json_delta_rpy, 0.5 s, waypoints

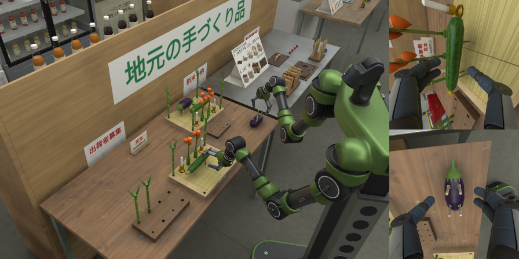R 292 -742 111, 0 0 -100, -90 43 0, 75, tips 0 -46 146, 12 45 147, -12 45 147. L 563 -213 117, 75 -34 -57, -50 26 -82, 51, tips 0 34 145, 12 -33 146, -12 -33 147. Base. Camera 466 1050 1372, 10 -76 -64, -99 -16 3

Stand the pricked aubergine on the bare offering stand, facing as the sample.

{"right": {"position": {"x": 1.8, "y": 0.3, "z": -75.9}, "rotation": {"roll": -0.2, "pitch": 0.1, "yaw": -2.5}, "grip": 0.52, "thumb": {"thumb_x": 0.0, "thumb_y": 5.0, "thumb_z": 0.0}, "index": {"index_x": 0.0, "index_y": -5.0, "index_z": 0.0}, "middle": {"middle_x": 0.0, "middle_y": -5.0, "middle_z": 0.0}}, "left": {"position": {"x": 0.0, "y": -0.1, "z": -0.1}, "grip": 0.41, "thumb": {"thumb_x": 0.0, "thumb_y": 0.3, "thumb_z": 0.0}, "index": {"index_x": 0.0, "index_y": 0.2, "index_z": 0.0}, "middle": {"middle_x": 0.0, "middle_y": -0.8, "middle_z": 0.0}}, "base": {"forward": 0.0, "left": 0.1, "turn_left": 0.0}}
